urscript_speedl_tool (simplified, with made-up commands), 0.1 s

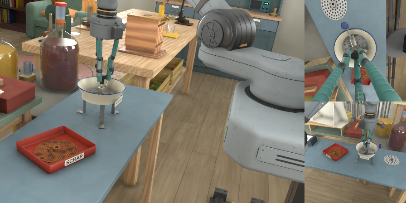R -122 395 1095, 0 100 0, 98 0 21, 26. Camera 550, 5 39 92, 99 -12 0

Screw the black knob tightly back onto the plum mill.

speedl(in_tool([0.000, -0.001, 0.011, 0.00, 0.00, 0.00]), a=5)
rq_move(223)
